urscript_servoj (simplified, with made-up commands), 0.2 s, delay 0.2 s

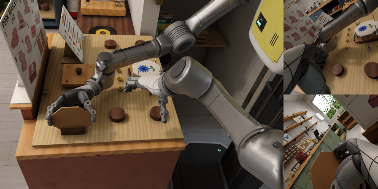R joints 40 2 -26 54 105 -28 0, 724 161 97, -9 99 -10, 100 9 0, 104, tips 8 -18 129, 25 120 131, 7 118 132, -11 118 129. L joints 57 71 -86 139 29 -43 55, 484 148 174, 3 -4 -100, -67 74 -5, 104, tips 7 26 126, 25 -127 125, 7 -128 126, -11 -129 122. Torso joints 821. Base. Camera 581 695 735, -10 -72 -69, -99 2 11
right: servoj([0.7012, 0.0334, -0.4550, 0.9507, 1.8340, -0.4821, 0.0053])
right: rq_move(0)
right: set_thumb([0.008, -0.018, 0.129])
right: set_index([0.025, 0.120, 0.131])
right: set_middle([0.007, 0.118, 0.132])
right: set_ring([-0.011, 0.118, 0.129])
left: servoj([0.9923, 1.2476, -1.5043, 2.4275, 0.4975, -0.7554, 0.9515])
left: rq_move(0)
left: set_thumb([0.007, 0.026, 0.126])
left: set_index([0.025, -0.127, 0.125])
left: set_middle([0.007, -0.128, 0.126])
left: set_ring([-0.011, -0.129, 0.122])
set_torso([0.821])
set_base([0.000, 0.000, 0.0000])

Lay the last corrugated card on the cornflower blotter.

right: servoj([0.6944, 0.2666, -0.8156, 1.3464, 1.3341, -0.2389, 0.8083])
right: set_thumb([0.007, -0.012, 0.131])
right: set_index([0.025, 0.114, 0.133])
right: set_middle([0.007, 0.116, 0.132])
right: set_ring([-0.011, 0.114, 0.130])
left: servoj([0.9912, 1.2475, -1.5042, 2.4280, 0.4956, -0.7559, 0.9520])
left: set_middle([0.007, -0.127, 0.126])
